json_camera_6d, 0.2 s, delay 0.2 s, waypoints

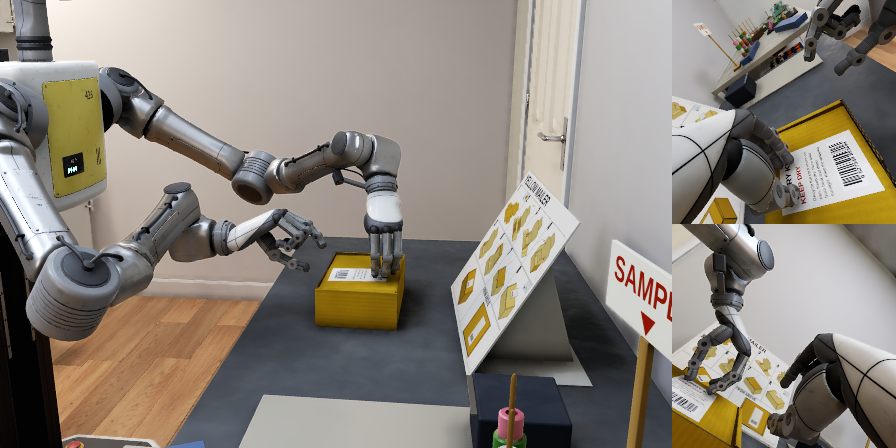R -46 55 1224, 82 57 1, 55 -78 -30, 22, tips 14 24 134, 17 77 135, 7 47 80, -11 44 71. L 83 84 1322, 0 97 26, -10 -26 96, 27, tips 15 -30 134, 25 -71 135, 7 -75 137, -11 -72 131. Base. Camera 1275, -1 -97 -26
{"right": {"position": [-0.046, 0.055, 1.224], "rotation": [0.166, -0.247, 0.955, 0.546, -0.783, -0.297], "gripper": 0.022, "thumb": [0.014, 0.024, 0.134], "index": [0.017, 0.077, 0.135], "middle": [0.007, 0.047, 0.080], "ring": [-0.011, 0.044, 0.071]}, "left": {"position": [0.083, 0.084, 1.322], "rotation": [-0.995, 0.030, -0.094, -0.099, -0.255, 0.962], "gripper": 0.027, "thumb": [0.015, -0.030, 0.134], "index": [0.025, -0.071, 0.135], "middle": [0.007, -0.075, 0.137], "ring": [-0.011, -0.072, 0.131]}, "base": [0.000, 0.000, 0.000]}

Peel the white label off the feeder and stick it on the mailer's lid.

{"right": {"position": [-0.041, 0.052, 1.128], "rotation": [0.165, -0.252, 0.954, 0.560, -0.772, -0.301], "gripper": 0.026, "thumb": [0.014, 0.022, 0.134], "index": [0.017, 0.080, 0.136], "middle": [0.007, 0.046, 0.079], "ring": [-0.011, 0.043, 0.071]}, "left": {"position": [0.046, 0.082, 1.328], "rotation": [-0.995, 0.028, -0.095, -0.099, -0.255, 0.962], "gripper": 0.025, "thumb": [0.016, -0.030, 0.134], "index": [0.025, -0.071, 0.135], "middle": [0.007, -0.072, 0.135], "ring": [-0.011, -0.071, 0.131]}, "base": [0.000, -0.001, 0.000]}
